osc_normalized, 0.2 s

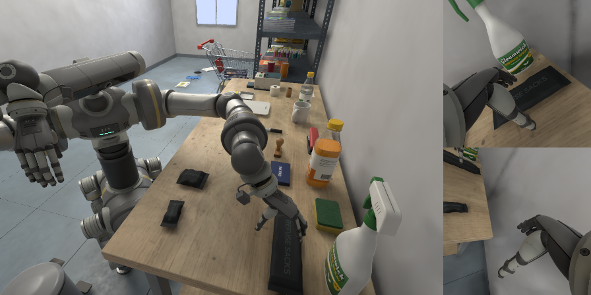R 556 -108 216, 0 0 -100, 100 0 0, 81, tips 13 -10 103, 18 89 104, 3 90 105, -11 90 102, -24 88 86. L 867 301 67, 11 -12 -99, -71 -71 1, 81, tips 13 11 103, 18 -89 104, 3 -90 105, -11 -90 102, -23 -88 85. Camera 1070 23 535, -71 41 -57, 50 87 1

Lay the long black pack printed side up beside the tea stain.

[0.000, 0.000, 0.000, 0.000, 0.000, 0.000, -1.00, 0.000, 0.000, 0.000, 0.000, 0.000, 0.000, 0.000, 0.000, 0.000, 0.000, 0.000, 0.000, 0.000, 0.000, 0.000, 0.093, 0.086, -0.069, 0.000, 0.000, 0.000, -1.00, 0.000, 0.000, 0.000, 0.000, 0.000, 0.000, 0.000, 0.000, 0.000, 0.000, 0.000, 0.000, 0.000, 0.000, 0.000]
